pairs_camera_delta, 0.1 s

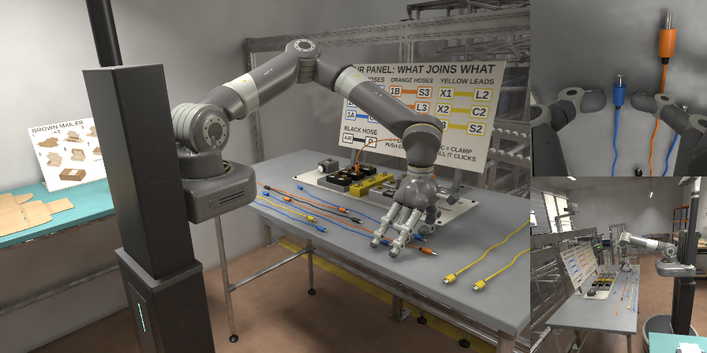R 402 163 1018, 7 95 31, -84 22 -49, 27, tips 0 -26 157, 30 125 157, 0 24 160, -30 125 156. Base. Camera 521, -8 -94 -32

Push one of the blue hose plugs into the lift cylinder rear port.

position x=+0 y=+0 z=+0 grip=-8 thumb thumb_x=+0 thumb_y=+3 thumb_z=+0 index index_x=+0 index_y=+0 index_z=+0 middle middle_x=+0 middle_y=-5 middle_z=+0 ring ring_x=+0 ring_y=+0 ring_z=+0 | base forward=+0 left=+0 turn_left=+0.0
